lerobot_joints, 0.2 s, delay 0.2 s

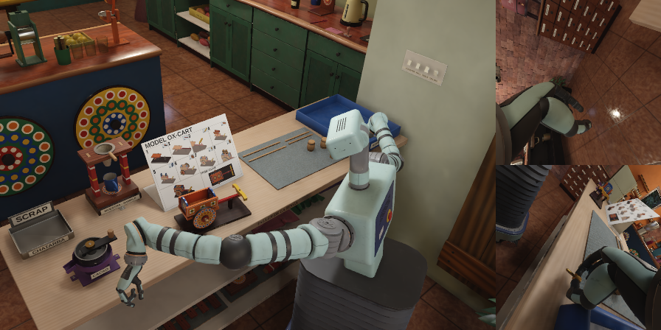R joints -8 57 57 63 138 -139 -45, 221 -673 830, 4 -2 -100, 62 79 1, 1, tips 15 29 90, 16 48 91, 5 37 54. L joints 100 81 -100 56 113 -115 105, 500 627 996, -40 0 -92, -15 -99 7, 9, tips 12 -24 104, 13 -55 105, 6 -37 62. Torso joints 194. Base. Camera -123 1178 2088, 36 -71 -60, -88 -48 4
{"right_j1.pos": -8.3, "right_j2.pos": 57.0, "right_j3.pos": 56.9, "right_j4.pos": 63.0, "right_j5.pos": 137.7, "right_j6.pos": -139.0, "right_j7.pos": -44.9, "right_grip.pos": 2, "right_thumb_x.pos": 14.9, "right_thumb_y.pos": 28.5, "right_thumb_z.pos": 90.2, "right_index_x.pos": 16.0, "right_index_y.pos": 47.9, "right_index_z.pos": 91.3, "right_middle_x.pos": 5.3, "right_middle_y.pos": 36.8, "right_middle_z.pos": 54.4, "left_j1.pos": 100.4, "left_j2.pos": 81.1, "left_j3.pos": -99.7, "left_j4.pos": 56.3, "left_j5.pos": 112.5, "left_j6.pos": -115.3, "left_j7.pos": 105.1, "left_grip.pos": 11, "left_thumb_x.pos": 12.0, "left_thumb_y.pos": -24.0, "left_thumb_z.pos": 104.1, "left_index_x.pos": 12.9, "left_index_y.pos": -54.6, "left_index_z.pos": 105.0, "left_middle_x.pos": 5.7, "left_middle_y.pos": -36.6, "left_middle_z.pos": 62.0, "t1.pos": 193.9, "forward.pos": 0.0, "left.pos": 0.0, "turn_left.pos": 0.0}

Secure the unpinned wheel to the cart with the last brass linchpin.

{"right_j1.pos": -8.7, "right_j2.pos": 57.4, "right_j3.pos": 56.8, "right_j4.pos": 63.1, "right_j5.pos": 138.4, "right_j6.pos": -138.9, "right_j7.pos": -44.6, "right_grip.pos": 0, "right_thumb_x.pos": 15.5, "right_thumb_y.pos": 32.1, "right_thumb_z.pos": 88.9, "right_index_x.pos": 16.4, "right_index_y.pos": 44.9, "right_index_z.pos": 89.9, "right_middle_x.pos": 5.3, "right_middle_y.pos": 36.8, "right_middle_z.pos": 54.8, "left_j1.pos": 100.4, "left_j2.pos": 81.1, "left_j3.pos": -99.7, "left_j4.pos": 56.3, "left_j5.pos": 112.5, "left_j6.pos": -115.3, "left_j7.pos": 105.1, "left_grip.pos": 11, "left_thumb_x.pos": 12.0, "left_thumb_y.pos": -24.9, "left_thumb_z.pos": 103.5, "left_index_x.pos": 12.6, "left_index_y.pos": -55.1, "left_index_z.pos": 105.4, "left_middle_x.pos": 5.6, "left_middle_y.pos": -36.5, "left_middle_z.pos": 62.0, "t1.pos": 193.9, "forward.pos": -0.1, "left.pos": 0.0, "turn_left.pos": 0.0}
